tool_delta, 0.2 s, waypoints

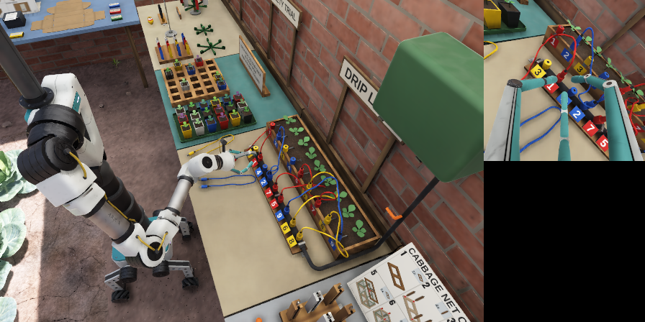R 30 1047 841, 66 52 54, 66 -5 -75, 34, tips 0 -24 199, 20 12 200, -20 12 199. Base. Camera 1156, -1 79 62, 100 1 0

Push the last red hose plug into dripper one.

R502484488500472502499t500500500i501500500m500500500 B500500500
